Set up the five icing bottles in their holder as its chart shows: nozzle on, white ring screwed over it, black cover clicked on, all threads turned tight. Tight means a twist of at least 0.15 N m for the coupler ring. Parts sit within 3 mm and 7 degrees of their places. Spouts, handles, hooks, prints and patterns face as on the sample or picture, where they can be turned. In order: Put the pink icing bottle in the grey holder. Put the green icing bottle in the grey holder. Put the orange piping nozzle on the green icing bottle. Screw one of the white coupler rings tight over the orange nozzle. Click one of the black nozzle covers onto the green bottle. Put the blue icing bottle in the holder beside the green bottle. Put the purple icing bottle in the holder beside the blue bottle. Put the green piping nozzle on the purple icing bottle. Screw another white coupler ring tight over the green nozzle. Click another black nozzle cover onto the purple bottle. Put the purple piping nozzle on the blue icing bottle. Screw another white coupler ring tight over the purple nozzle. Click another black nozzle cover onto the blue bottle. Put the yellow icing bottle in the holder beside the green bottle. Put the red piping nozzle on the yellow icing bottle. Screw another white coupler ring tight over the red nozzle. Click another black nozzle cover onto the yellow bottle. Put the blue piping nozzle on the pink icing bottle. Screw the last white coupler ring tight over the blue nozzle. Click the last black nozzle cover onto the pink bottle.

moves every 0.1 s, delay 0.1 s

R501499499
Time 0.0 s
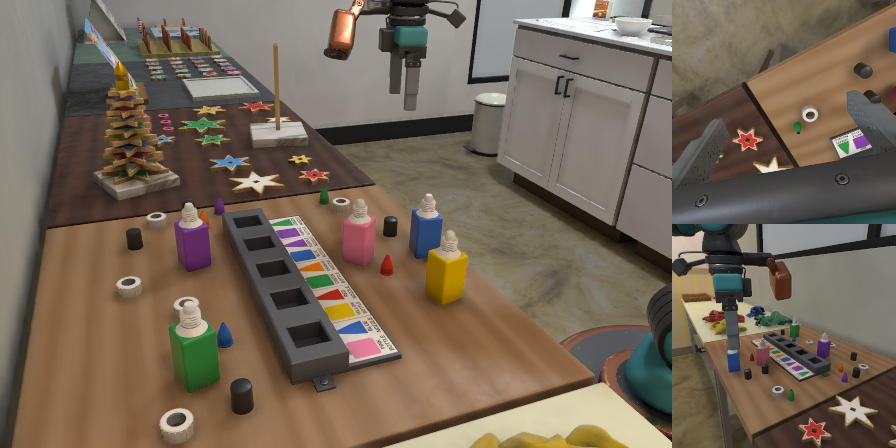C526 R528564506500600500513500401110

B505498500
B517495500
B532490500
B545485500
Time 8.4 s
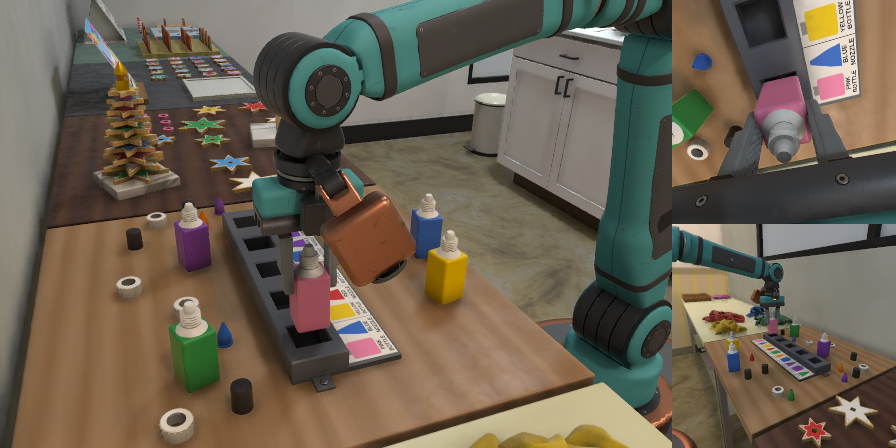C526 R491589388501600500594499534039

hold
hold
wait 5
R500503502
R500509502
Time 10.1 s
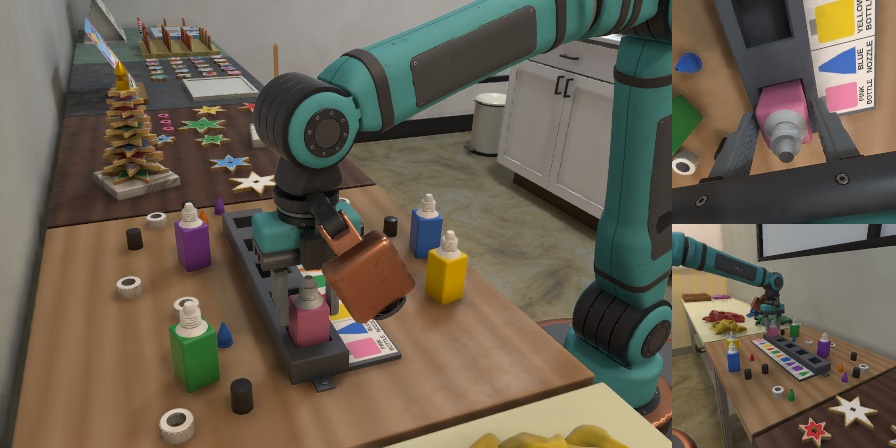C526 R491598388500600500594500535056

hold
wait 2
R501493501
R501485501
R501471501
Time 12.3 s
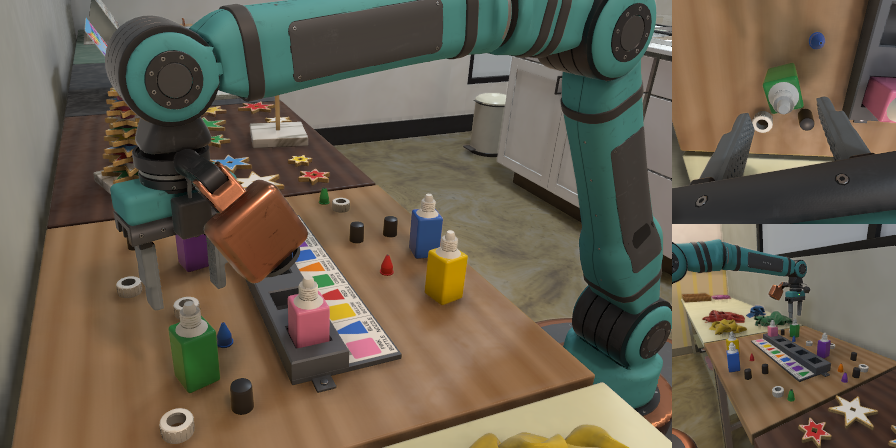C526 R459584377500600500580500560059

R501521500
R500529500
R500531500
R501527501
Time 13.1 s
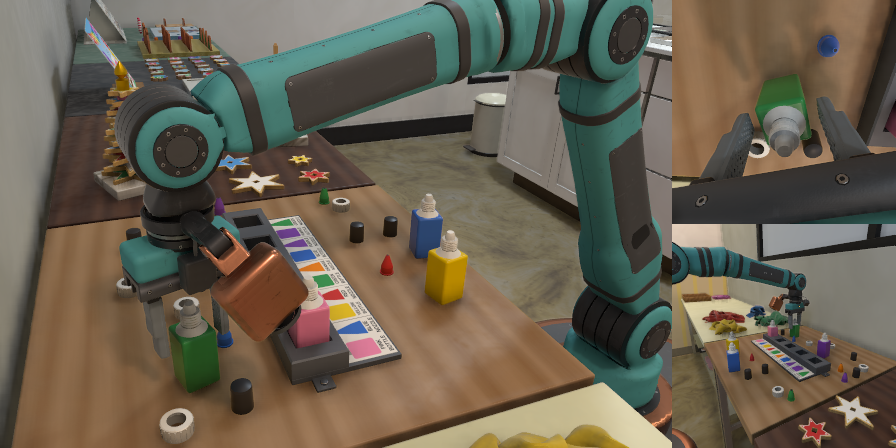C526 R459600377500600500579500561059

hold
R501498501500500500477
R500499501
hold
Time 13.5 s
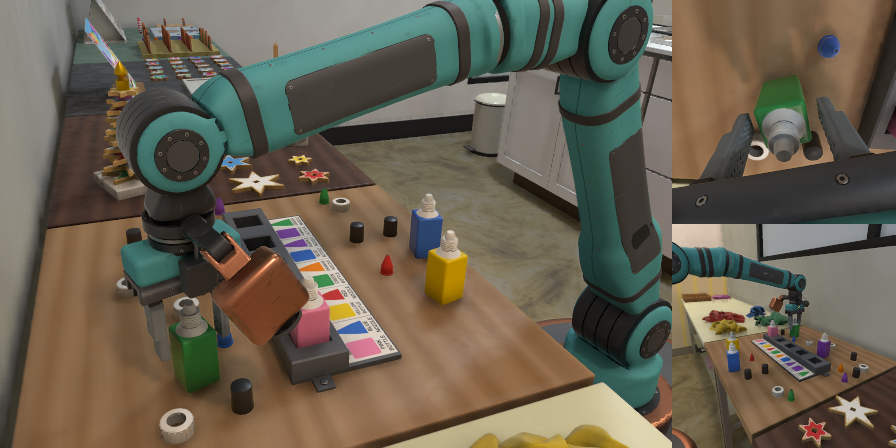C526 R460600377500600500579500561051

hold
R501499501
R501499501500500500496
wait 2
R501493501500501500500
R501487502500502500500
R502476504500503500500
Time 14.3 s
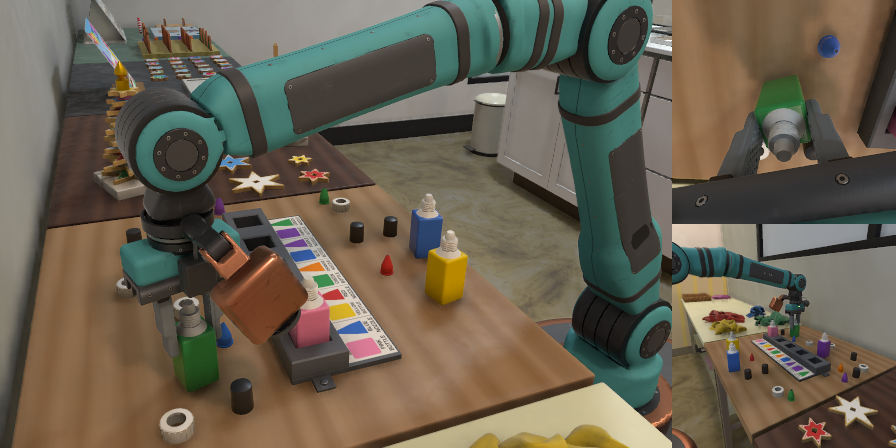C526 R459599377500600501580500560039

R504468509500504500500
R509466522500506500500
R514470537499507500500
R518478551499508500500
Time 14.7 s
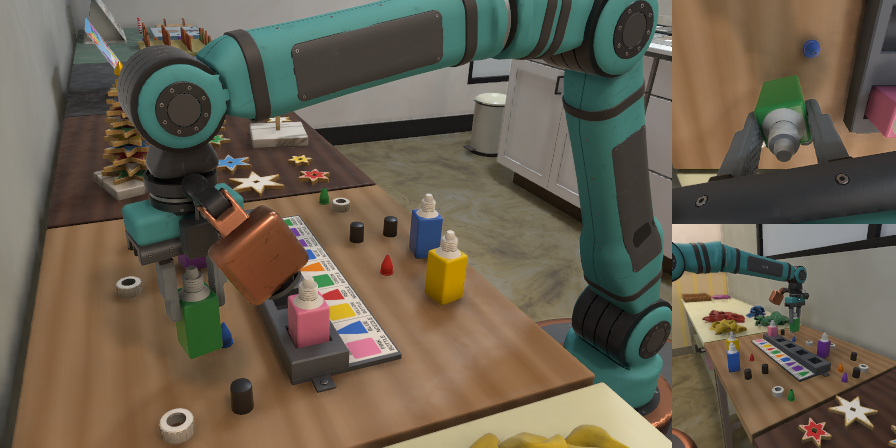C526 R461589381500600501583499556039

R521486559500508500500
R522494561501508500500
R522498561501508500500
R521502558500508500500
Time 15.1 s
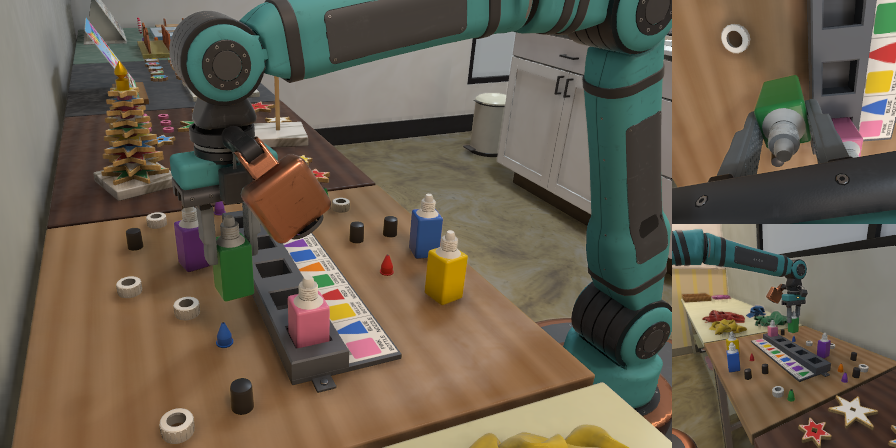C526 R468585402500600500588500547039

R520504554500507500500
R517506544500506500500
R513506535501505500500
R509506523501504500500
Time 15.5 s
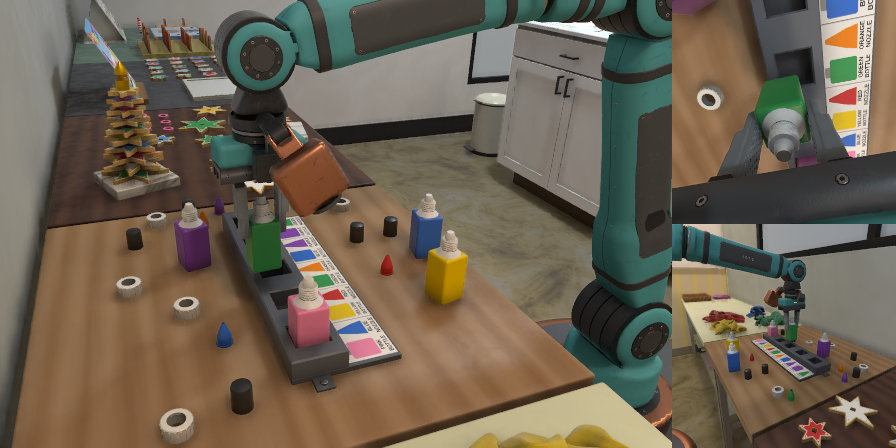C526 R475587421500600500592500539039

R505505514500503500500
R503502506
R501500503500501500500
R501499501
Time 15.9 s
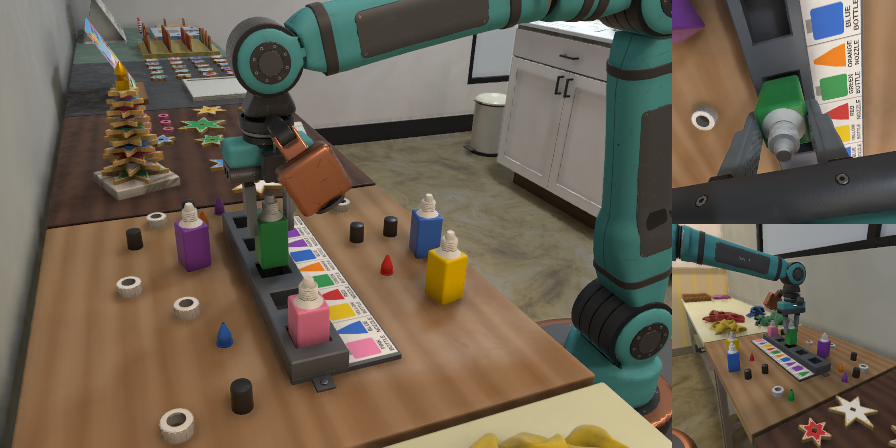C526 R476590426500600500593500536039

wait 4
R501498500
hold
hold
R501504499
R501509499
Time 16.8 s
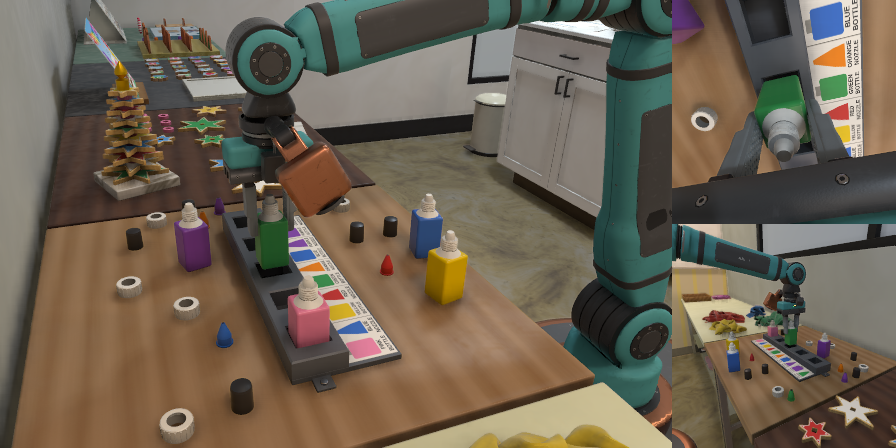C526 R476590426500600500593500536039

R501515499
R501516500
R501515500
R501511501
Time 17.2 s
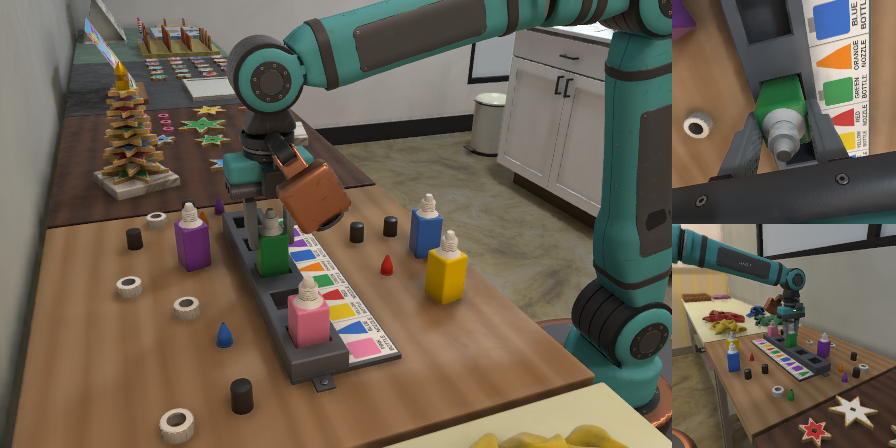C526 R476596425500600500593500536039

R501506501
R501502501500500500517
hold
R501499500
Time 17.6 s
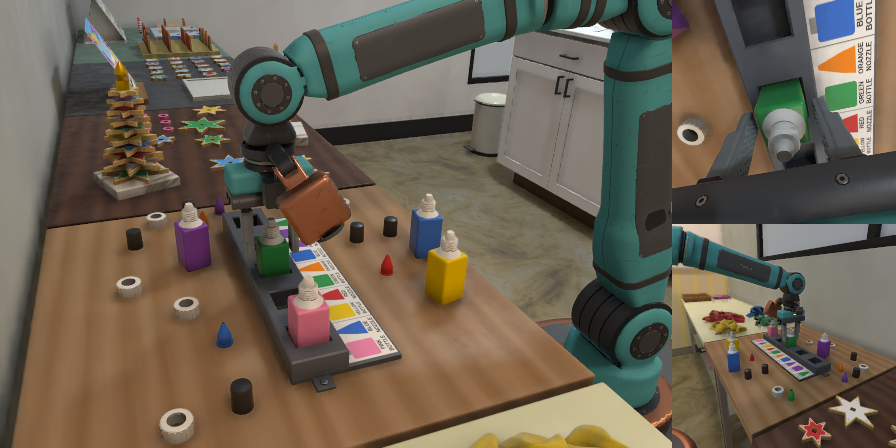C526 R476598425500600500593500536056

hold
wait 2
R501493501
R500487501
R498476504
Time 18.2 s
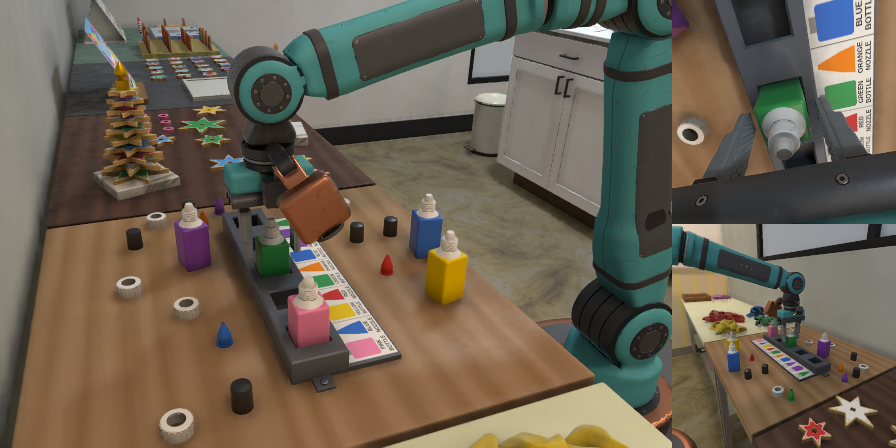C526 R476597425500600501593499536056

R494469509
R487469521500497500500
R478474532500493500479
R470486542500488500500
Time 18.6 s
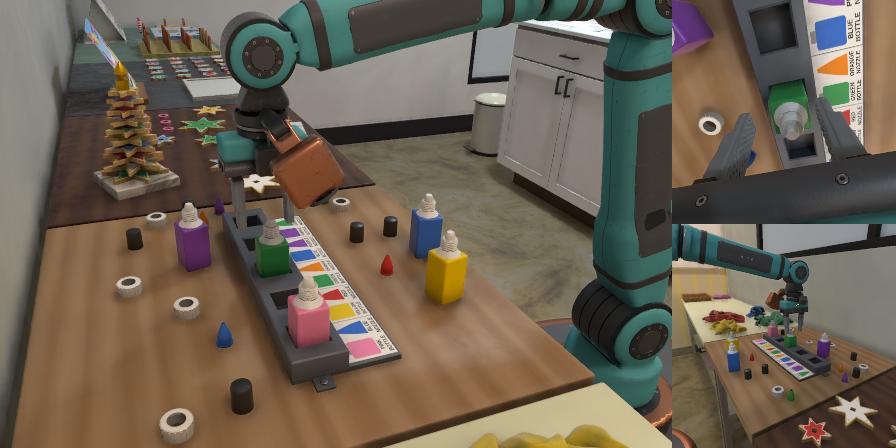C526 R473587430500600500593500538056

R466496548500484500500
R464506551500480500500
R464510552500478501500
R464516551500477501500
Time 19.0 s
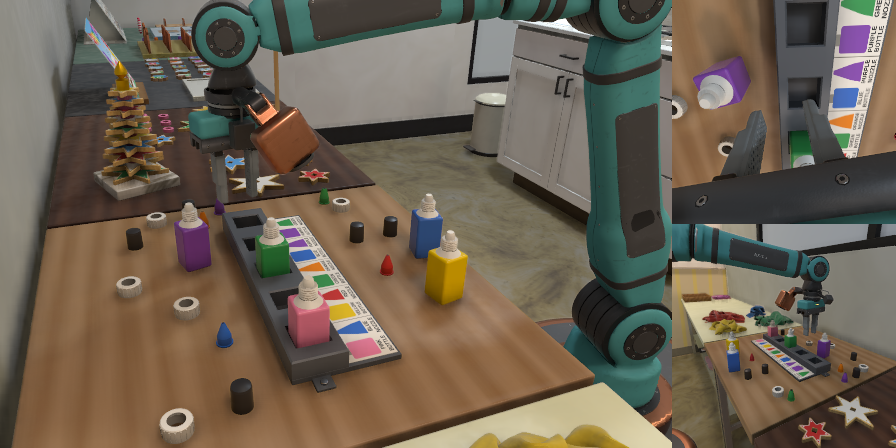C526 R458587449501600500580500560035

R466519549501477501500
R469522544501478500500
R473523539501478500500
R478521531501479500500
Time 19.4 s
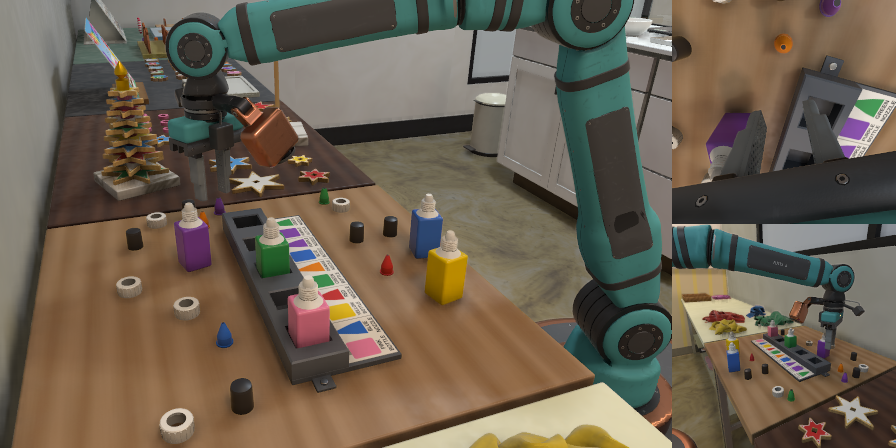C526 R447594464500600500563500578035

R483519523501480501500
R490514514500484501500
R496511507500489500500
R499505503500494500500
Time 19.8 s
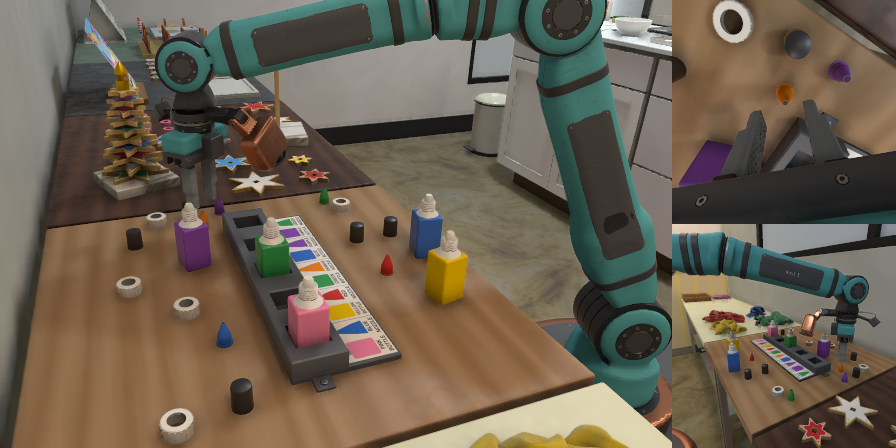C526 R441601473500600500541500591035

hold
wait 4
R501499499
hold
hold
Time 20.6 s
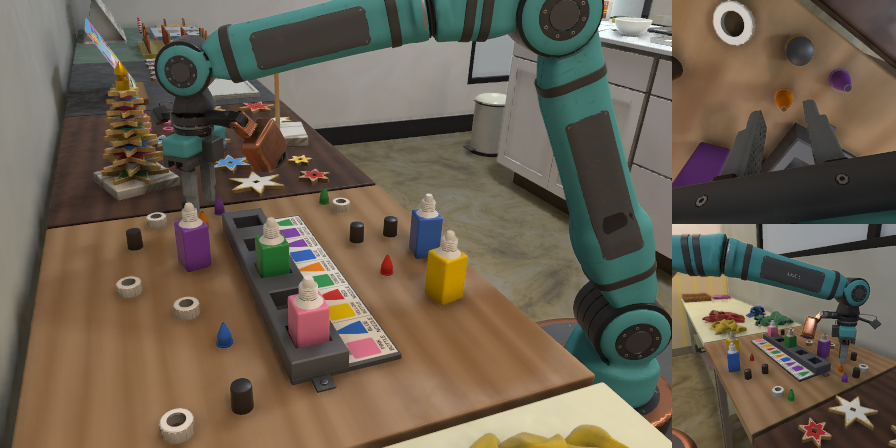C526 R441602473500600500539500592035

R501498499
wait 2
R501504500
R501510500
R501517500
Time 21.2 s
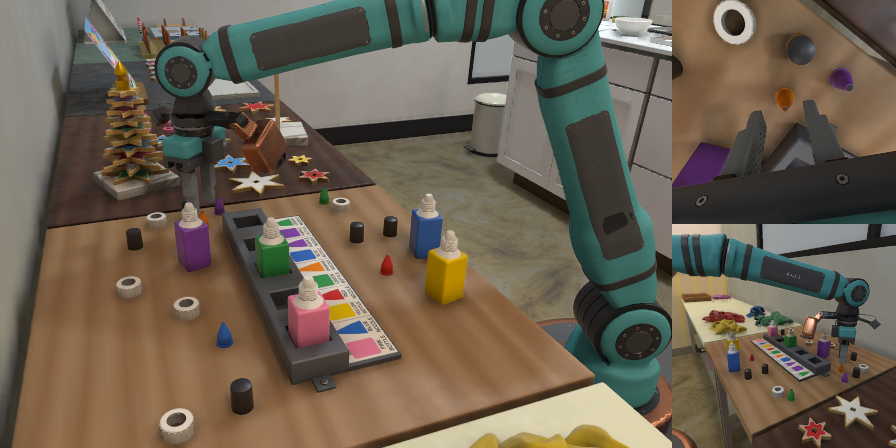C526 R441603473500600500539500592035

R501520500
R501518500
R501513500
hold
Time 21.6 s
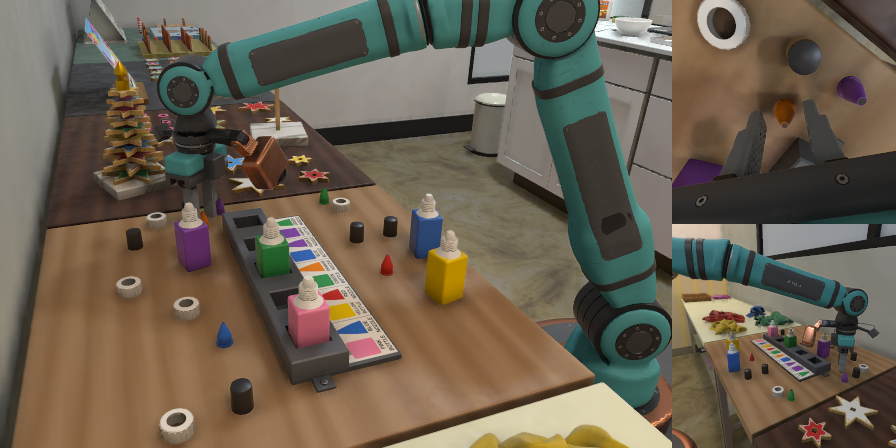C526 R441610473500600500539500592035

hold
R501499499
R501499499500500500480
hold
hold
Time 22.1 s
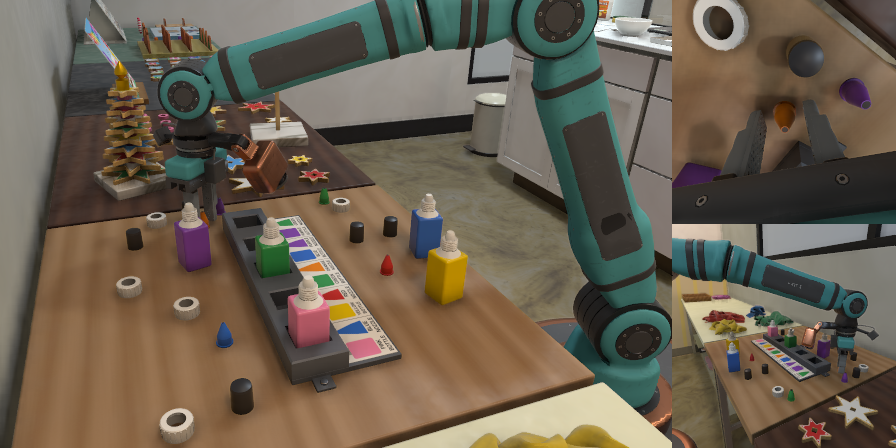C526 R441611473500600500539500592029

hold
hold
R501499500500500500497
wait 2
R501493500
R501486500
R502476499
